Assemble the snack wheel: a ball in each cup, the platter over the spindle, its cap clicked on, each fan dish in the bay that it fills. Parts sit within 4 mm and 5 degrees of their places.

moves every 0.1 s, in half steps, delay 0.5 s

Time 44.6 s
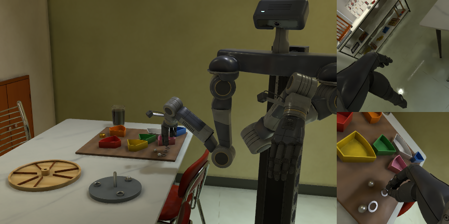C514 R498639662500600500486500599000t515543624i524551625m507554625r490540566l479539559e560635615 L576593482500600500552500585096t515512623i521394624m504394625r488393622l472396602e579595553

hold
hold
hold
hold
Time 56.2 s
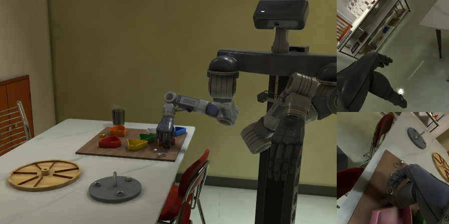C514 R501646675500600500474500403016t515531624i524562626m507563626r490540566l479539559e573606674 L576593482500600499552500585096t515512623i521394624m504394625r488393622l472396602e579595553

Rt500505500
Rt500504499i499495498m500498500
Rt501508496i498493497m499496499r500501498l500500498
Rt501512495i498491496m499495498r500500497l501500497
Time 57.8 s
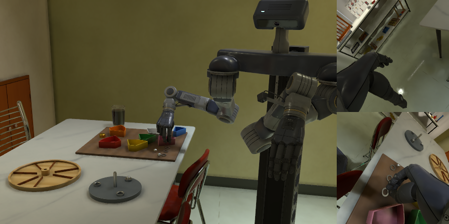C514 R501638675500600500474500403000t515545622i524551625m506558623r490540559l479540553e573603676 L576592482500600500552500585096t515512623i521394624m504394625r488393622l472396602e579595553

Rt501502499m500499499r500500499
Rt501505499i499497500m500499499r500500497l500501498
R500494498500502500500t501503499i500499500m500501499r500500498
R498488496500508500500t501494500i501508501m500506500l500500499
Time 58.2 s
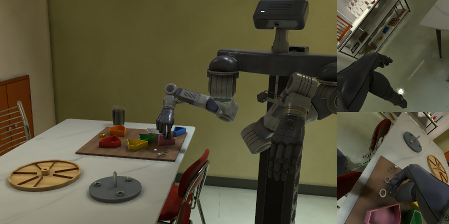C514 R501636675500600500474500403000t514543624i524552625m506555625r490540566l479539560e572602677 L576593482500600499552500585096t515512623i521394624m504394625r488393622l472396602e579595553

R494486490500518500500t501485500i501513499m500513500r500500502l500500501
R488492484500528500500t501482500i502516499m500514500
R480496478500538502500i500513499
R476498472500548502500t500493500i499508499l501500501
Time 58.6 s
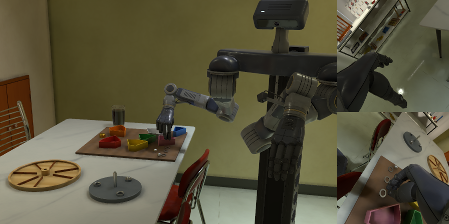C514 R501636675500600500474500404000t514543624i524552626m506554625r490540565l478539559e572602677 L576593482500600499552500585096t515512623i521394624m504394625r488393622l472396602e579595553

R473498468500552500500
R473498468500554500500
R473500470500552500500
R473504470500550502500
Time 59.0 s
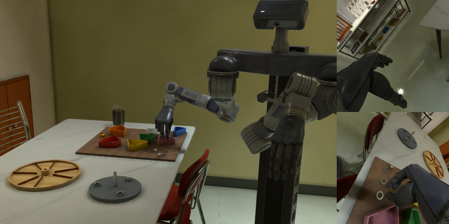C514 R498634673500600500458500409021t515529624i525563625m506567625r490540566l478539559e574605674 L576592482500600499552500585096t515512623i521394624m504394625r488393622l472396602e579595553

R478512474500544502500
R484522480500536500500e501534462
R490524486500524500500
R496518492500512502500
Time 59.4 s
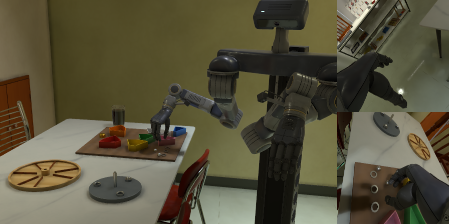C514 R491634666501600500426501433029t515525624i523569625m506569625r490540566l479539560e577611668 L576593482500600499552500585096t515512623i521394624m504394625r488393622l472396602e579595553

R502510498
R502504500
hold
hold
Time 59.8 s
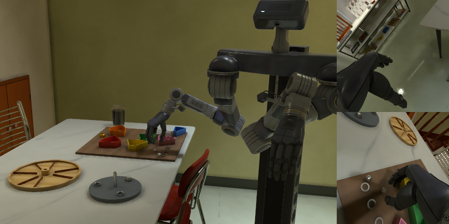C514 R486637661500600500409500459029t515525624i523569625m506569625r490540566l479539560e577617660 L576593482500600499552500585096t515512623i521394624m504394625r488393622l472396602e579595553

hold
R504504502
R504512502498500498500
R504522500
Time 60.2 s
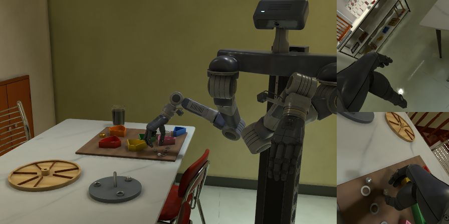C514 R486640660500600500408500462029t515525624i523569625m506569625r490540566l479539560e578619659 L576593482500600500552500585096t515512623i521394624m504394625r488393622l472396602e579595553

R504528500
R504522500
R502514500
R502506502
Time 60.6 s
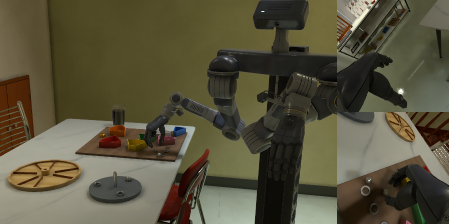C514 R486641660500600500408500462029t515525624i523569625m506569625r490540566l479539560e578619658 L576593482500600500552500585096t515512623i521394624m504394625r488393622l472396602e579595553

hold
hold
hold
Rt500506500i500496500m500496500
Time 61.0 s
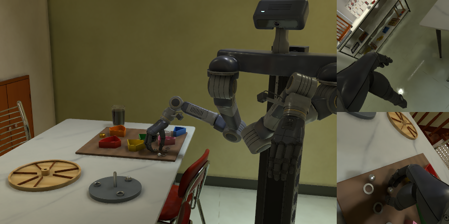C514 R486646660501600499408500462029t515525624i523569625m506569625r490540566l479539560e579620655 L576593482500600500552500585096t515512623i521394624m504394625r488393622l472396602e579595553

hold
Rm500496500
Rt500504500i500496500m500496500
Rt500504500i500496500m500496500
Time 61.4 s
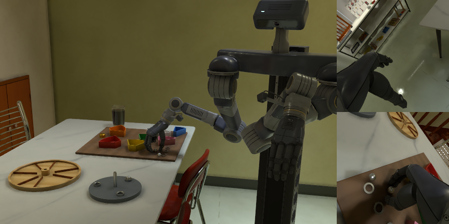C514 R486647660501600499408500462029t515525624i523569625m506569625r490540566l479539560e579620655 L576593482500600500552500585096t515512623i521394624m504394625r488393622l472396602e579595553

Rt500504500i500496500m500496500
Rt500504500i500496500m500495500
Rt500499500i500496500m500501500
Rt500504498i500499499m500499499
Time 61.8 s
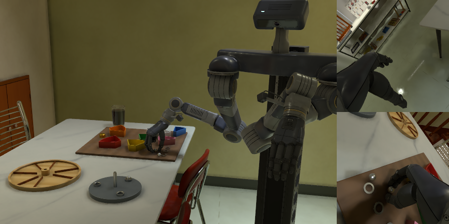C514 R486646660501600499408500462020t515530624i523565625m506565625r490540566l479539560e579620655 L576593482500600500552500585096t515512623i521394624m504394625r488393622l472396602e579595553

R504500500t500509497i499498499m500497498r500500497l500500498
Rt501512497i499498499
Rt501508498l500500497
R502496500r500500497l501500497
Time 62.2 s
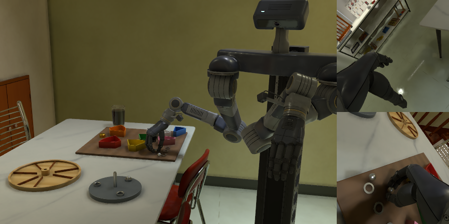C514 R486646660501600499408500462014t515532625i524561625m507561626r490540566l479539560e579620655 L576593482500600500552500585096t515512623i521394624m504394625r488393622l472396602e579595553

R502490500i500496499
R502478500m499496499r500500497l501500498
R502468502r499500497l500500498
R502468502l500500498
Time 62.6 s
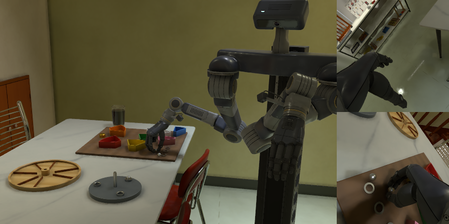C514 R486647660501600499408500462012t515534624i523561625m507562625r491540564l479539558e579620655 L576593482500600500552500585096t515512623i521394624m504394625r488393622l472396602e579595553

R504476500r500500497l500500498
R504486500t500508498i499495499m500495498r500501498l500501498
R502494500i499495498r500501498
Rt500509497l500501499
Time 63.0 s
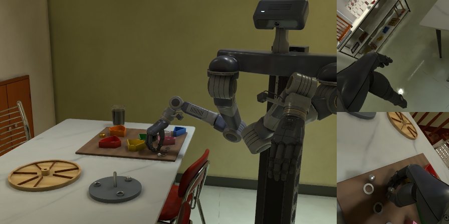C514 R486643660501600499408500462012t516534624i524561625m506562625r491540561l480539555e578619658 L576593482500600500552500585096t515512623i521394624m504394625r488393622l472396602e579595553

Rr500501499l500501499
Rt501510497
R500494496m500495498r500501499l500501499
R496484488t501510497i499495499r499501499
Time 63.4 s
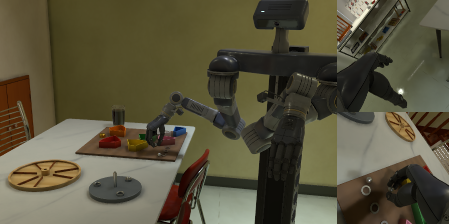C514 R486639660501600499408500462012t515534624i524561625m506561625r490540558l479540552e578618660 L576593482500600500552500585096t515512623i521394624m504394625r488393622l472396602e579595553

R488472472
R477464454r499502499
R469466437
R461478421500502502500e446504511
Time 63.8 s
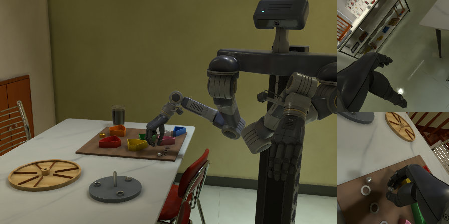C514 R486639660501600499408500462012t515534624i524561625m506561625r490541557l478541551e577618660 L576593482500600500552500585096t515512623i521394624m504394625r488393622l472396602e579595553

R456490413e438508505
R454496411e432504505
R454498411e426500503
R454498411e422498499
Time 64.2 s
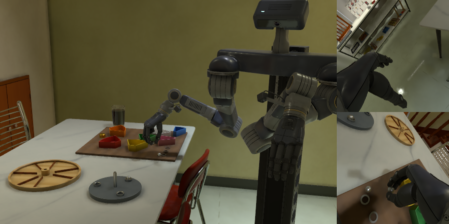C514 R481633652501600500408501462012t515534624i524561625m506561625r490543556l478542551e571616665 L576593482500600499552500585096t515512623i521394624m504394625r488393622l472396602e579595553

R454498411e418494495
R454498411e414492489
R454498411
R454498413
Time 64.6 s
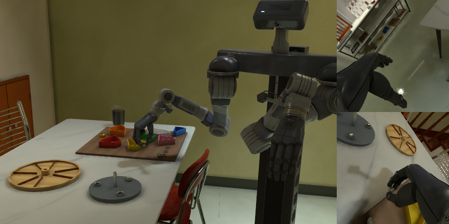C514 R471631633501600500407500462012t515534624i524561625m506561625r489543556l478542551e556617666 L576593482500600500552500585096t515512623i521394624m504394625r488393622l472396602e579595553

R456498413
R456498411
R454498411
R454498411
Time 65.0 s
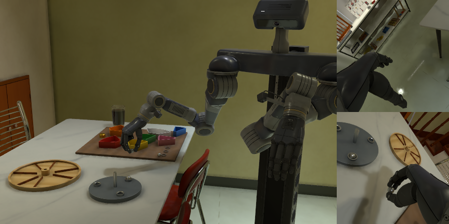C514 R460631613501600500407501463012t515534624i524561625m506561625r489543556l478542551e536615664 L576593482500600499552500585096t515512623i521394624m504394625r488393622l472396602e579595553

R456502413500500502500e431480443
R459506417e441484439
R463516429
R471528444
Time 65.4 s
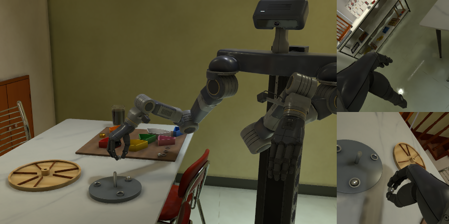C514 R449631593501600500407501463012t515534624i524561625m506561625r489543556l478542551e517610657 L576593482500600499552500585096t515512623i521394624m504394625r488393622l472396602e579595553

R483528464
R494522484
R500512496
R502504500
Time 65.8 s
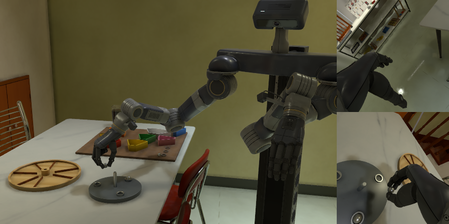C514 R438633574500600500407501463012t515534624i524561625m506561625r489543556l478542551e503606645 L576593482500600499552500585096t515512623i521394624m504394625r488393622l472396602e579595553

hold
hold
hold
R504500500
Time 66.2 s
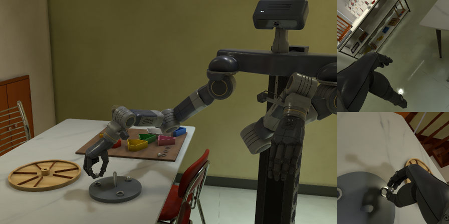C514 R434639567500600500407500463012t515534624i524561625m506561625r489543556l478542551e501606641 L576593482500600500552500585096t515512623i521394624m504394625r488393622l472396602e579595553

R504506500
R504514500
R502518500
R502514500i499494498m500494498
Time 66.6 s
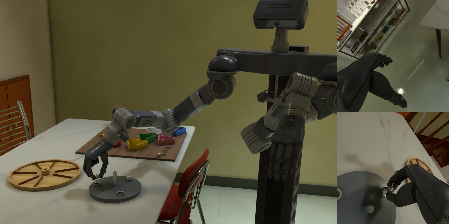C514 R434639567500600500407500463012t515534624i524561625m506561625r489543556l478542551e501606641 L576593482500600500552500585096t515512623i521394624m504394625r488393622l472396602e579595553

R504508500
R504504502
hold
R502498502
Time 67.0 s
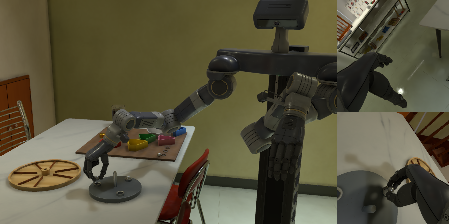C514 R434642567500600500407500463012t515534624i524561625m506561625r489543556l478542551e502607641 L576593482500600500552500585096t515512623i521394624m504394625r488393622l472396602e579595553

hold
Rt501508498i499496498m500496498
Rt500503499i500499499m500499499
Rt500499500i500501500m500501500
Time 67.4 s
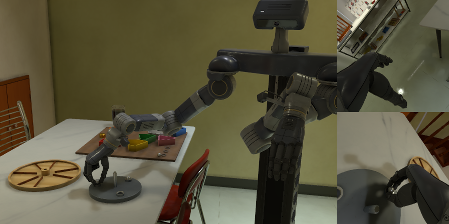C514 R434644567500600500407500463011t515534624i524560625m506561625r489543556l478542551e503608641 L576593482500600500552500585096t515512623i521394624m504394625r488393622l472396602e579595553

Rt500498500i500502500m500502500
Rt500497500i500503500m500504500
Rt500496500i500505500m500505500
Rt500494500i500506500m500506500r500498504l500498504
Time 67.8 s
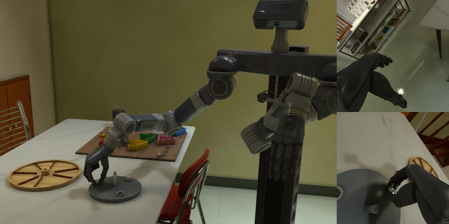C514 R434644567500600500407500463012t516534624i524560625m506561625r489543556l478542551e503608641 L576593482500600500552500585096t515512623i521394624m504394625r488393622l472396602e579595553

Rt500495500l500499503
Rr500498507l501498506
Rt500498500r500500504
Rr500500503l500500503
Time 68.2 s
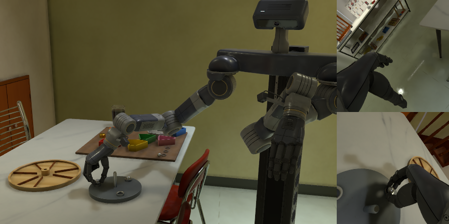C514 R434644567500600500407500463017t515531624i524563625m506564625r489543556l478542551e503608641 L576593482500600500552500585096t515512623i521394624m504394625r488393622l472396602e579595553

R502488502r500500502l500500502
R504476504r500500502
R506460518500504500500r500500502
R509450536500512500500r500500502l501500501
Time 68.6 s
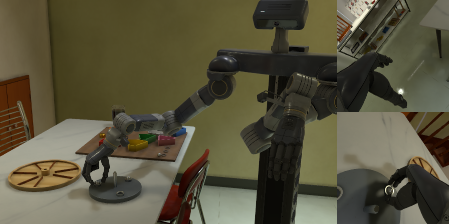C514 R434644567500600500407500463028t515526624i524568625m506569625r490541561l478540555e503608641 L576593482500600500552500585096t515512623i521394624m504394625r488393622l472396602e579595553

R513456560500520500500
R517470580500526500500r500499501e529512532
R526484592500530500500
R532494597500532500500
